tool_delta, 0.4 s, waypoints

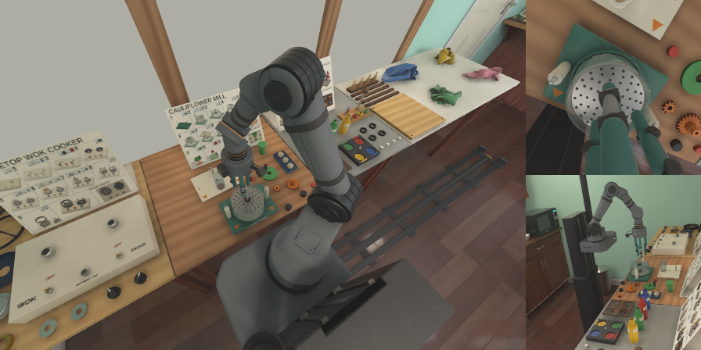R -81 675 413, 0 100 0, -21 0 98, 44. Base. Head -31 55. Camera 837, 0 82 57, 100 0 0

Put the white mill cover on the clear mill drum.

R556573490501499517522 B500500500 E504501
